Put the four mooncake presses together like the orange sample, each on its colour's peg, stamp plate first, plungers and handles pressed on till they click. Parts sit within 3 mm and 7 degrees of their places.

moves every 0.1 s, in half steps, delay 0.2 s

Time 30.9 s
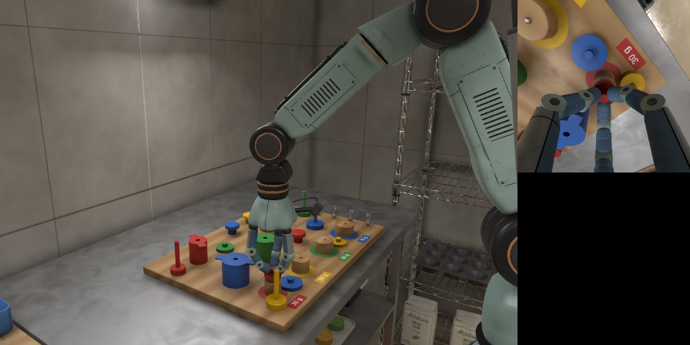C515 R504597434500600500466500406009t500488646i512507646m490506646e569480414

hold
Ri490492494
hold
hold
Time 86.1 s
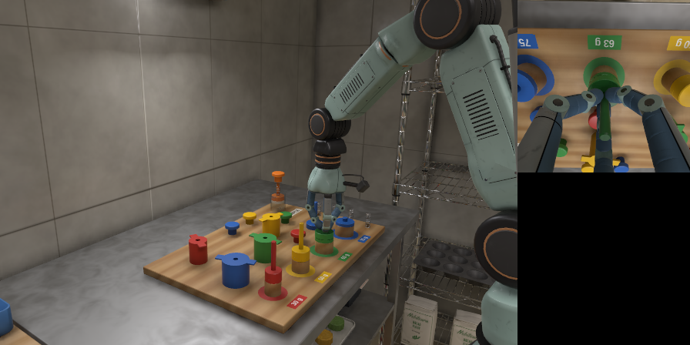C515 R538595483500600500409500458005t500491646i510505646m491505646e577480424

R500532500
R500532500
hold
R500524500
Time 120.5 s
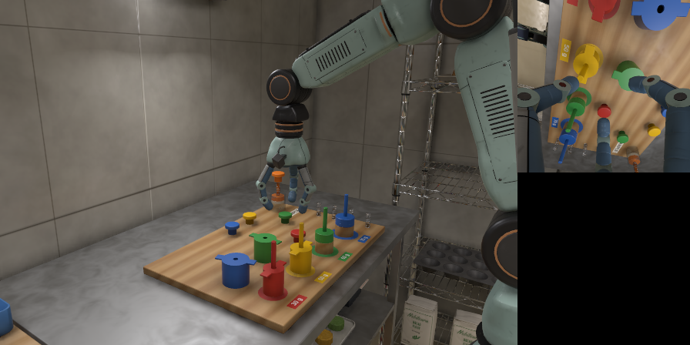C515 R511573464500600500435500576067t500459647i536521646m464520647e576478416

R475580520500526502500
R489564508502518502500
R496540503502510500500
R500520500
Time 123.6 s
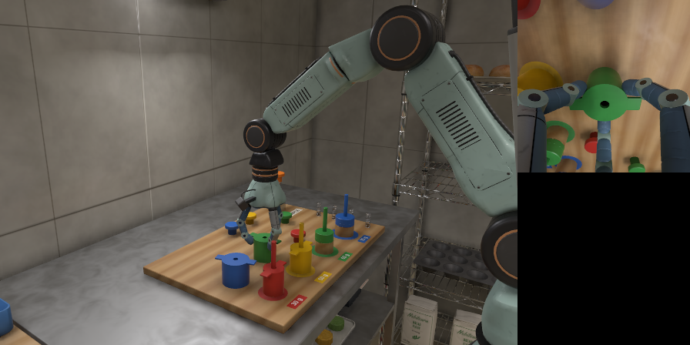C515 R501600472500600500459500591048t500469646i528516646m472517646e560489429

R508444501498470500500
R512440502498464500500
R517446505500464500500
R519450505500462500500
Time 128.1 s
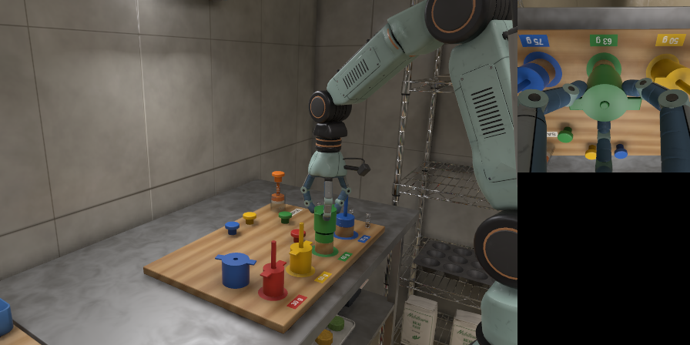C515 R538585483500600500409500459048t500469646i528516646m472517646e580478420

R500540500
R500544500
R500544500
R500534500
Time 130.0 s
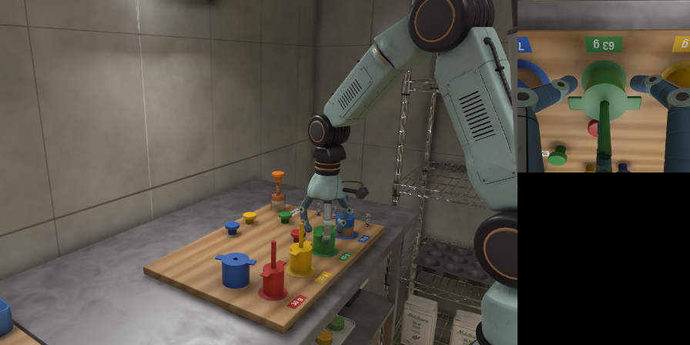C515 R538599482500600500409500459072t500456646i538522646m462522646e576482426

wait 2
R500492500
R500478500
R500454500
R498428498
R482414489500504500500
R459418472500506500500
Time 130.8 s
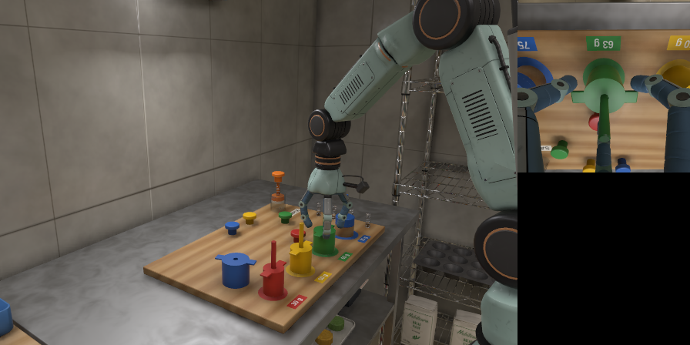C515 R538594482500600500409500459072t500456646i538522646m462522646e577480424

R436438458500508500500
R420462446500508500500
R411484441500510500500
R409498440498510500500
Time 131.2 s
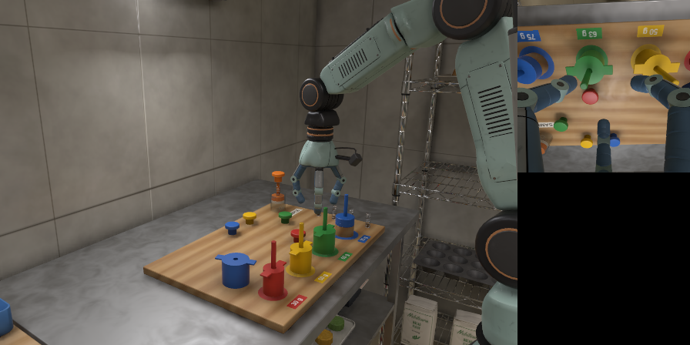C515 R530577477500600501407500463072t500456646i538522646m462522646e581477417

R409510438498510502500
R411518439498510502500
R411526439500510500500
R411534441500510500500
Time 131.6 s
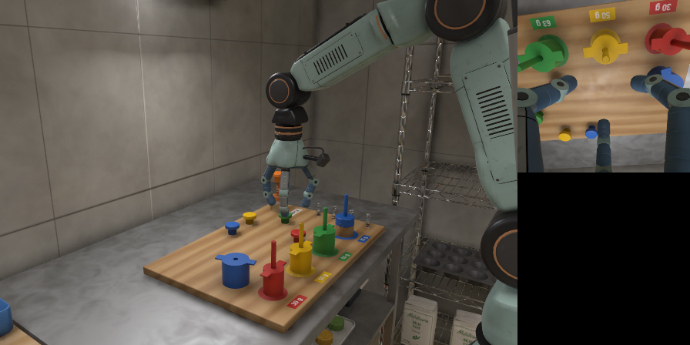C515 R511576463500600501405501470072t500456646i538522646m462522646e576479417

R418544446498508502500
R427552451498508502500
R446550464
R470542480500504502500
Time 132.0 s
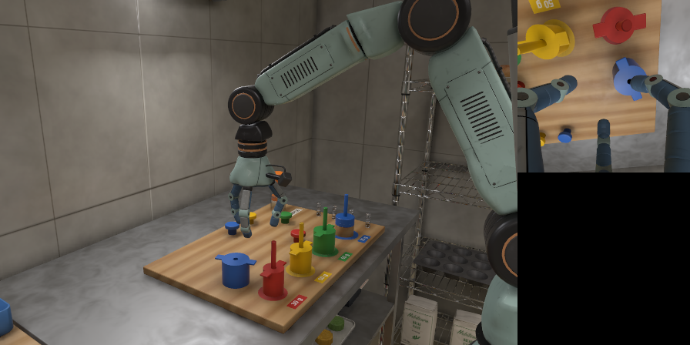C515 R492582450501600500403501477072t500456646i538522646m462522646e564483418

R489528494
hold
hold
hold
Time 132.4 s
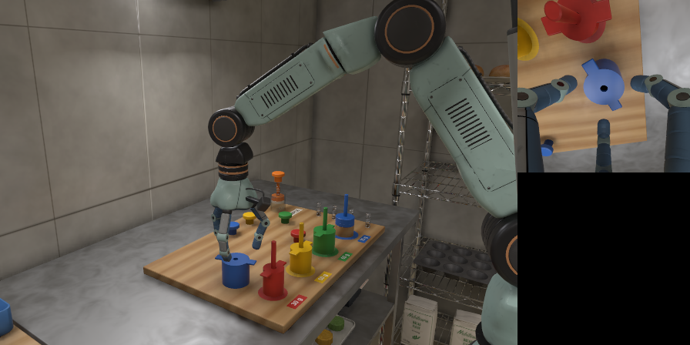C515 R484591445500600501402500480072t500456646i538522646m462522646e557488419

R502510500
R502520500
R500530500
R500534500
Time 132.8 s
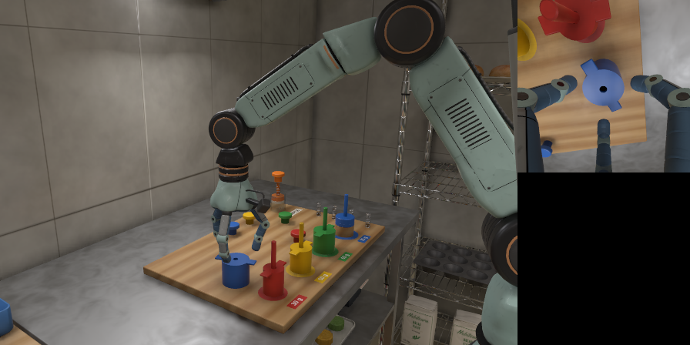C515 R484592445500600500402500480072t500456646i538522646m462522646e557488419

R500526500
R500516500
hold
hold
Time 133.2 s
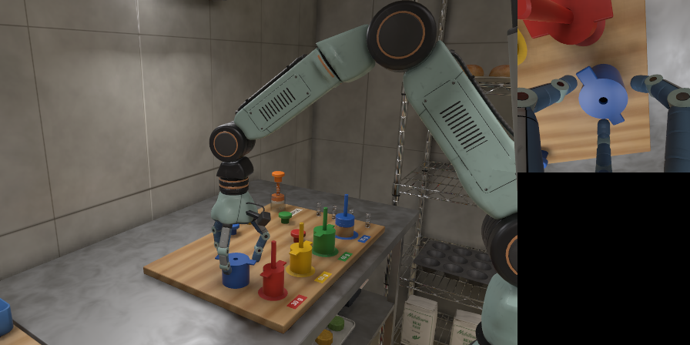C515 R484599445500600500402500480072t500456646i538522646m462522646e554490420

R500500500
hold
Rt500505500i496497500m504498500
hold
Rt500505500m504498500
Rt500505500i496498500m504498500
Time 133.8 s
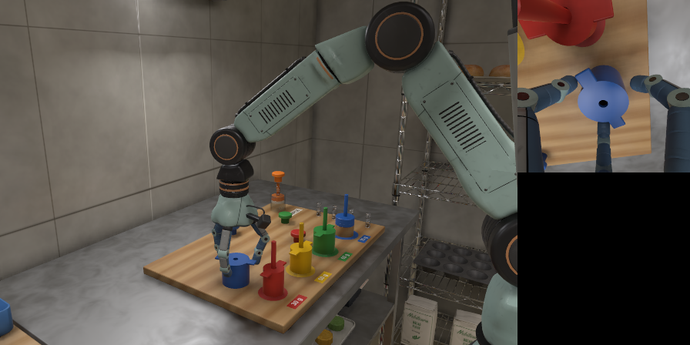C515 R484600445500600500402500480066t500460647i536520646m464521646e554490420

Rt500505500i496498500m504498500
Rt500505500i496498500m504498500
Rt500505500i496498500m504497500
Rt500501500i499500500m501499500
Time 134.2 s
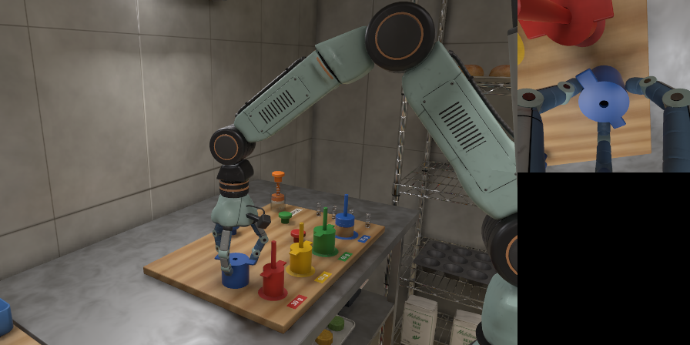C515 R484600445500600500402500480058t500464647i532518646m468519646e554490420

Rt500505498i493496498m507495498
Rt500510497i487492496m514492496
R500498500t500514496i483490494m518490494
R500486500t500513496
R502470502500498500500
R512444510500488500500m516491494
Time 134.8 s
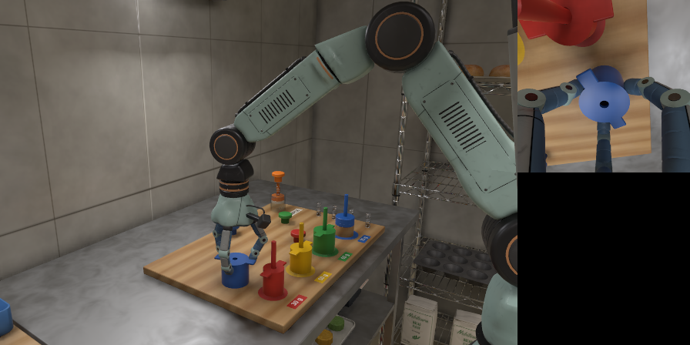C515 R484599445500600500402500480053t500467646i530517646m470518646e554490420

R524424520500480500500
R542420536498472500500
R556428548498468500500
R564440556500464498500
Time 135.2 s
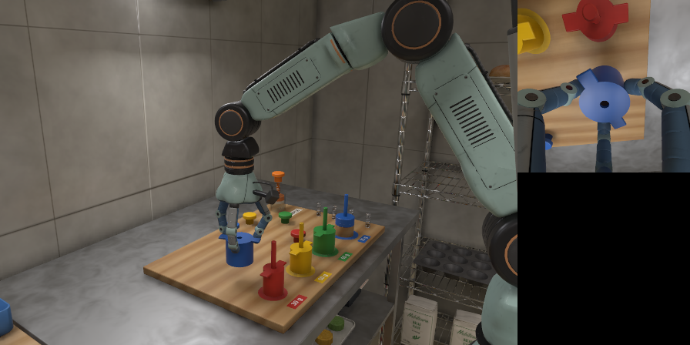C515 R488586448499600500405500470053t500467646i530517646m470518646e560486419

R568448560502462498500
R568460560500464500500
R570466559500464500500
R570472559500462498500
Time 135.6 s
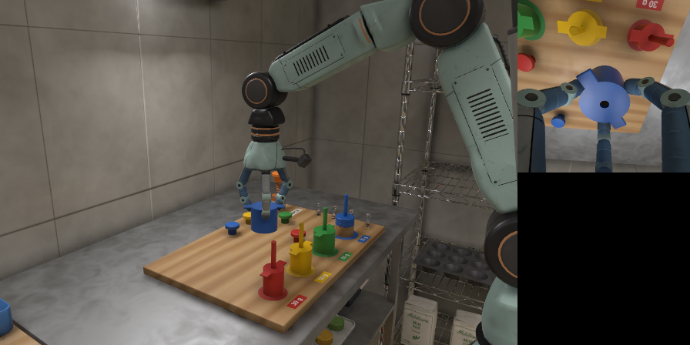C515 R502574460499600500416500445053t500467646i530517646m470518646e571481418

R570476559500462498500
R568480560500462500500
R570482559502462500500
R570484559502462498500
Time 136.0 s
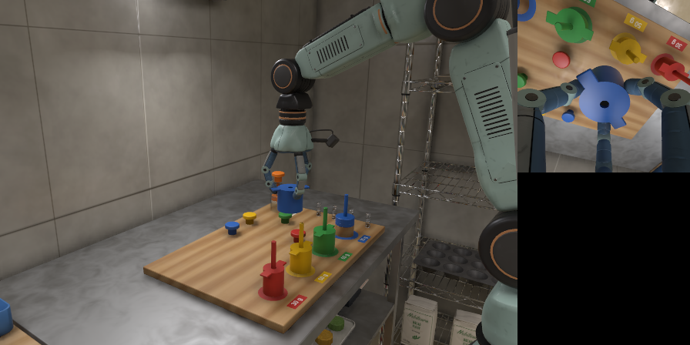C515 R519567476499600499437499422053t500467646i530517646m470518646e579478418

R571486561502462498500
R573490565500464500500
R578494568500464500500
R580500568502464500500
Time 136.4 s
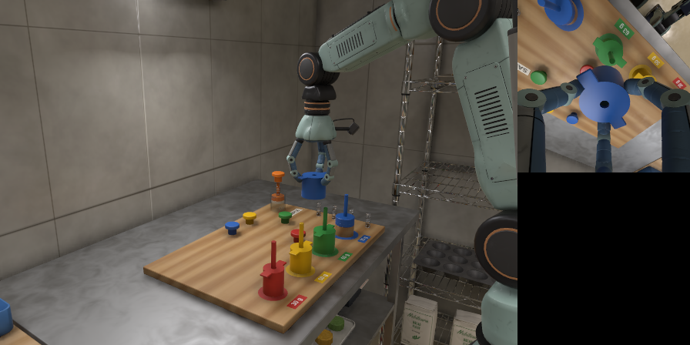C515 R532564487499600500459499409053t500467646i530517646m470518646e581478418

R580506568502466498500
R571518561502470498500
R559534553500476500500
R533558529500486500500
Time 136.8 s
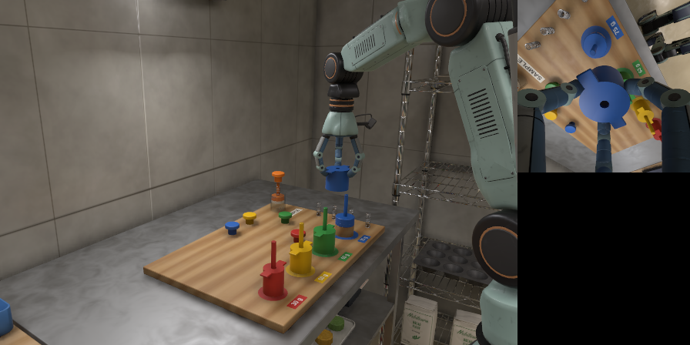C515 R550565502500600500483499401053t500467646i530517646m470518646e582479424

R510572509
R500562498
R500544498
R500520500
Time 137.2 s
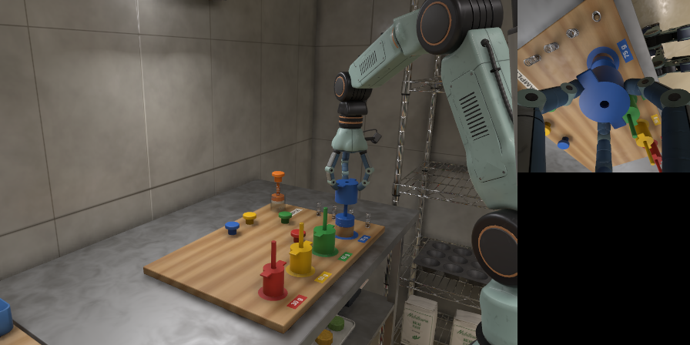C515 R556578508500600499492499400053t500467646i530517646m470518646e581482431

R500506500
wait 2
R500500500
R500504502
R500506502502498500500
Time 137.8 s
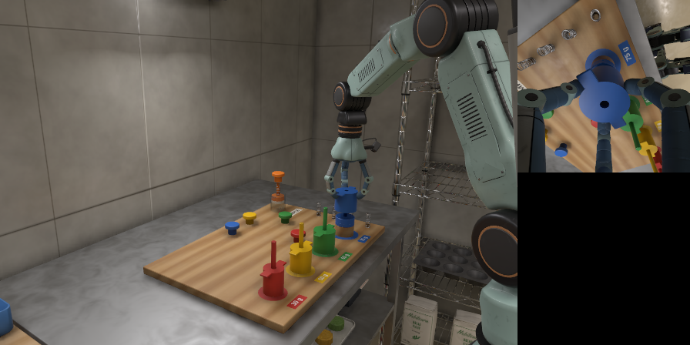C515 R556582508500600500492500400053t500467646i530517646m470518646e580483433

R500508502
R500508500500500500500
R500510500
R500510500
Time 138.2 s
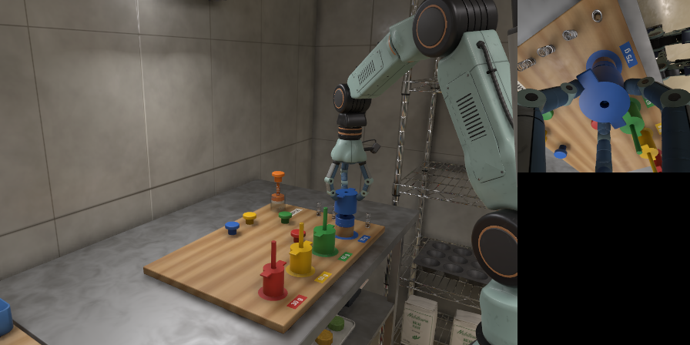C515 R556583508500600500492500400053t500467646i530517646m470518646e580483433

R500508500
R500506500
hold
hold
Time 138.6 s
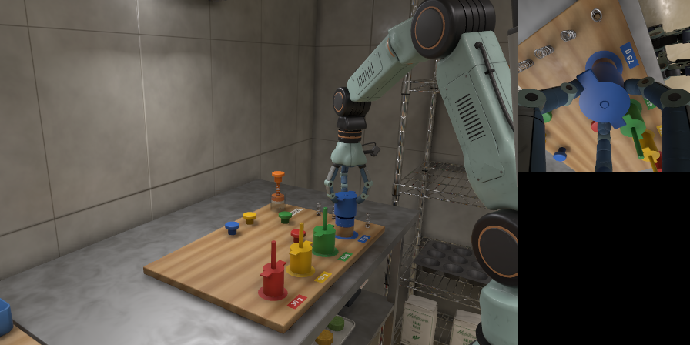C515 R556585508500600500492500400053t500467646i530517646m470518646e580484434

hold
R500510500
R500522500
R500534500
R500542500
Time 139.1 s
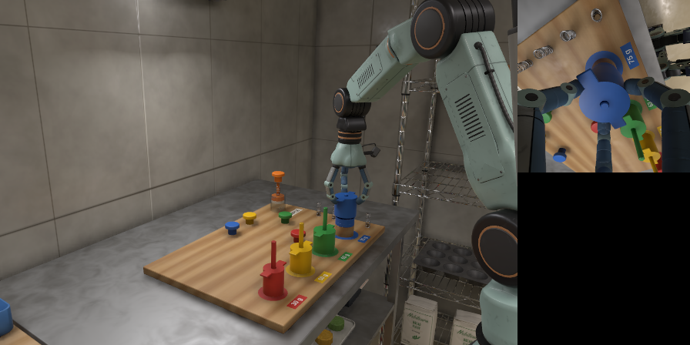C515 R556586508500600500492500400053t500467646i530517646m470518646e580484434

R500544500
R500540500
R500530500
R500516500
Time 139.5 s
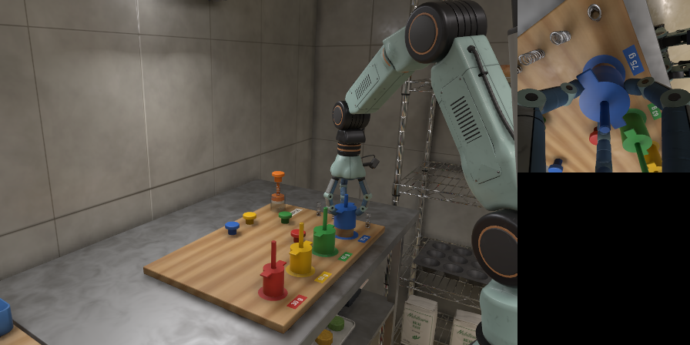C515 R556596508500600500492500400053t500467646i530517646m470518646e578486439

R500506498
hold
R500500500
hold
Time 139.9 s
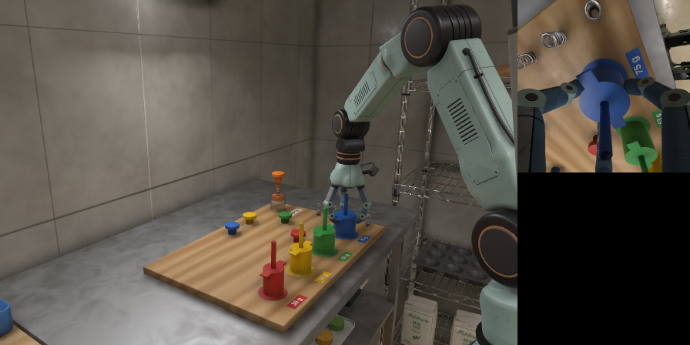C515 R556599508500600500492500400053t500467646i530517646m470518646e578487440

Rt500509497i487494496m513494496
Rt500503499i496498499m504498499
Rt500499500i501500500m499500500
Rt500497500i503501500m497501500
Rt500495500i504502500m496502500
Rt500493500i505503500m495503500
Rt500495500i503502500m497502500
Ri501501500
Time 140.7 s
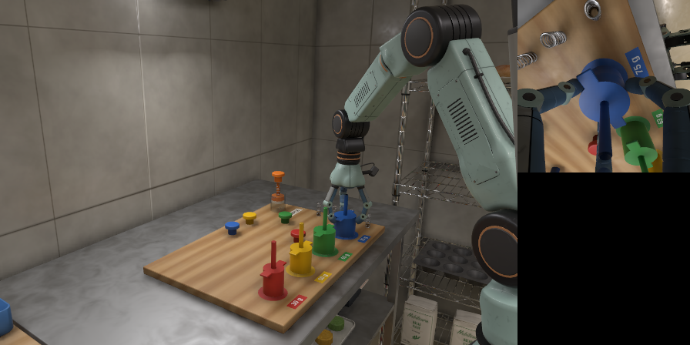C515 R556599508500600500492500400061t500463646i534519646m467519646e578487440

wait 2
R500498500
R500488500
R500476500
R500458500
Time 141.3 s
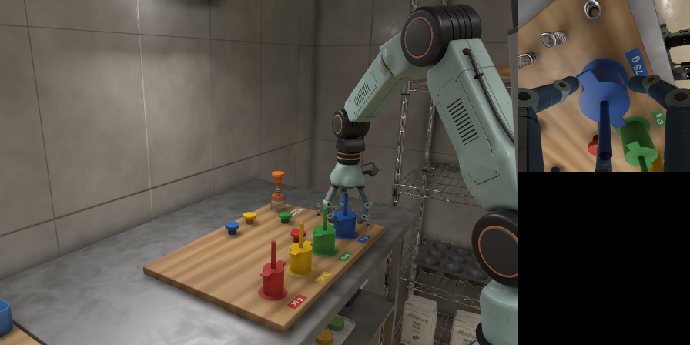C515 R556599508500600500492500400067t500459646i536521646m464521646e578487440

R500446500
R500452500
R500468500
R500484500
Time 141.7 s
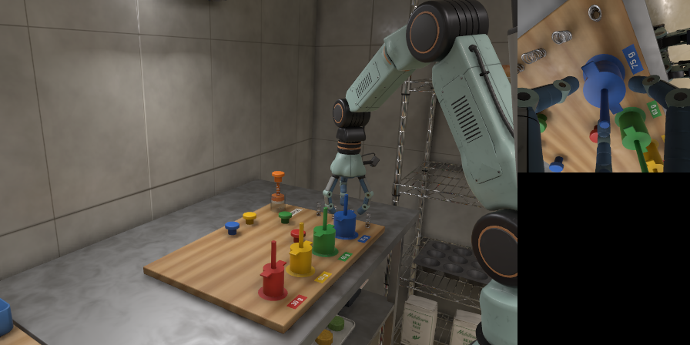C515 R556591508500600500492500400067t500459646i536521646m464521646e579485436

hold
hold
hold
R500488502t500511500i490494500m510494500
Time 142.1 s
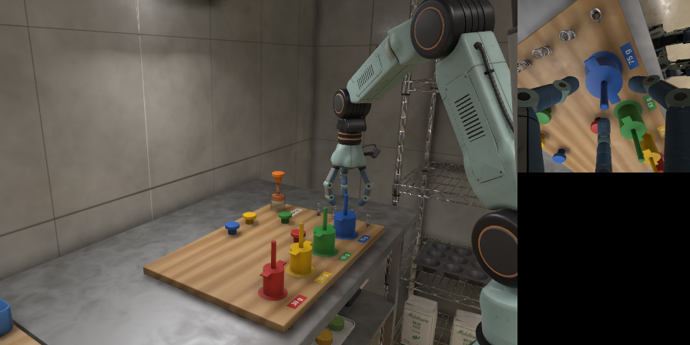C515 R556586508500600500492500400067t500459646i536521646m464521646e580484434

R502474502500502500500
R507460503500504500500t500511500i490494500m510494500
R513454508500508500500t500511500i490494500m510494500
R532468521500518500500t500501500i499500500m501499500
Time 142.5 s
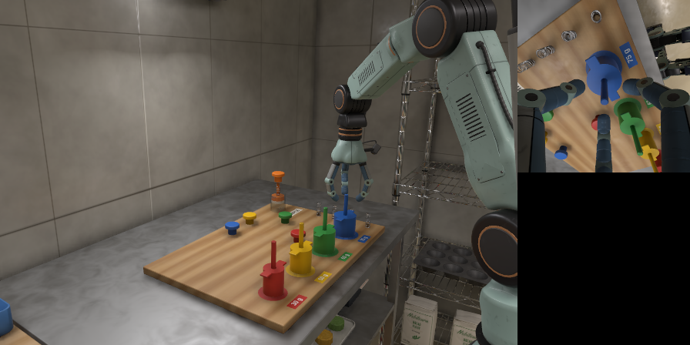C515 R556582508500600500491500400049t500468646i528516646m472516647e580483433

R548492531500528500500t500505499i493496498m507496498
R552512534500534498500t500504500i496498500m504497500
R550524530500534498500t500504500i497498500m504498500
R543534527500534500500t500503501i498499501m502499501
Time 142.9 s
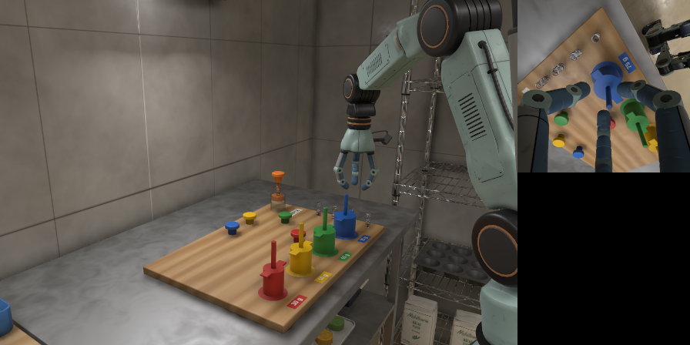C515 R564577513500600500476500403035t500474646i522513646m478513646e582483433

R538544524500534500500t500503499i496498498m504498498
R531554519500534500500t500508497i489494495m510494495
R523558515500532500500t500502499i498499499m503498499
R514548510502522500500t500505498i495497498m506497498
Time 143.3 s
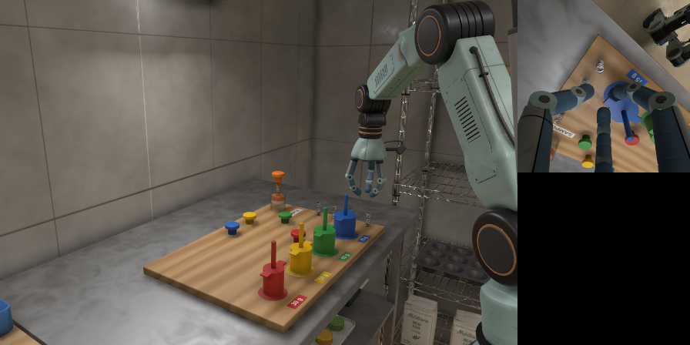C515 R573586519500600500452499412026t500479646i518510645m482510646e584486440

R507532503502512500500t500498501i503501502m498501502
R502516500500506500500t500497502i504502503m495503503
R500506500m494503503
hold
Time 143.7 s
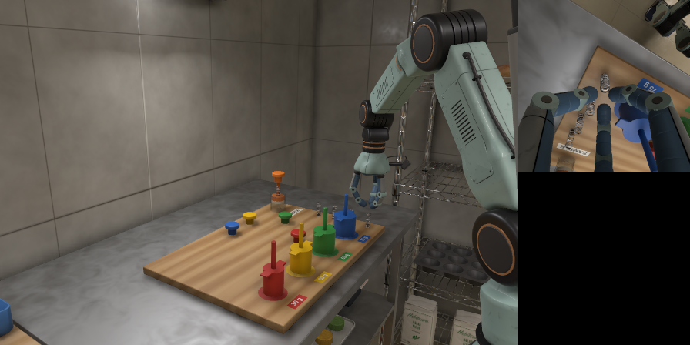C515 R575595521500600500439500421017t500482645i514508644m487508644e584489445

hold
R500508498
R499518496
R498528498
